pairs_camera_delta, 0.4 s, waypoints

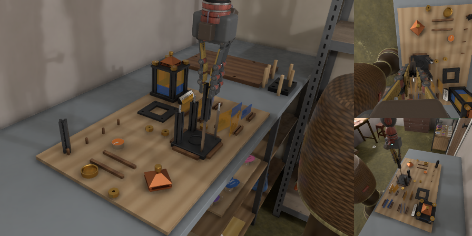R 79 -78 784, -4 87 50, -84 -30 46, 18. Camera 546, 5 -86 -50

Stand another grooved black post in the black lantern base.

position x=-2 y=+55 z=+32 rotation rx=+0.1 ry=+0.0 rz=+0.0 grip=-8
